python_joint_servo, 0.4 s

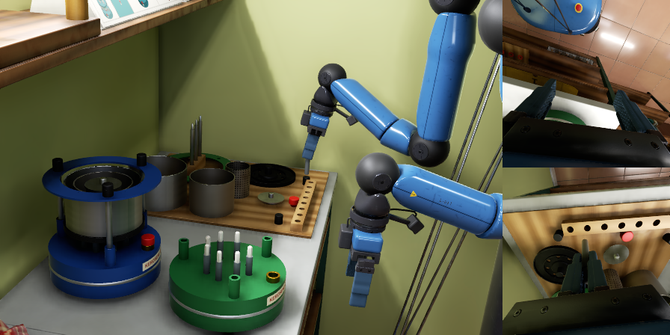R joints 37 -5 123 7 -108 -32, 367 -398 128, 21 -1 -98, 3 100 -1, 12. L joints 6 -25 135 0 -106 -6, 281 234 100, 6 0 -100, 0 100 0, 94. Torso joints 731. Base. Camera 429 1271 719, 5 -93 -36, -100 -8 5
right.servo_j([0.638, -0.093, 2.155, 0.118, -1.884, -0.566])
right.gripper.move(0.012)
left.servo_j([0.100, -0.444, 2.357, 0.004, -1.855, -0.102])
left.gripper.move(0.094)
torso.move(0.731)
base.move(0.000, 0.000, 0.000)

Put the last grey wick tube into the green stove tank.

right.servo_j([0.315, -0.084, 2.188, 0.075, -1.906, -0.346])
right.gripper.move(0.000)
left.servo_j([0.099, -0.444, 2.357, 0.004, -1.855, -0.101])
